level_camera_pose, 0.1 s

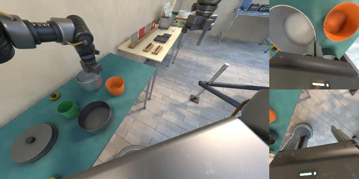R 283 211 472, 0 100 0, 96 0 29, 110. L -251 404 428, -6 100 3, 88 7 -47, 4. Base. Camera 559, 0 77 63, 100 0 0
R571553368500600500596500529110 L437601357494600503588507453004 B500500500

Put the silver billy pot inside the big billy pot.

L442592347493600502597507476000
